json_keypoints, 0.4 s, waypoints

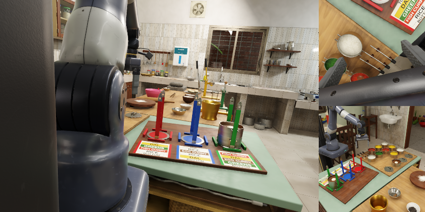R 505 32 212, 1 0 -100, -76 -65 0, 110. Base. Camera -231 -127 316, 98 3 -22, 5 -99 9
{"arm": {"points": [504.3, 32.5, 332.0, 554.3, 74.9, 212.3, 456.0, -10.1, 211.7]}, "base": [0.0, 0.0, 0.000]}

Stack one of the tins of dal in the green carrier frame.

{"arm": {"points": [499.4, 174.3, 286.9, 550.6, 216.0, 167.5, 449.8, 133.9, 166.4]}, "base": [0.0, -0.1, 0.000]}
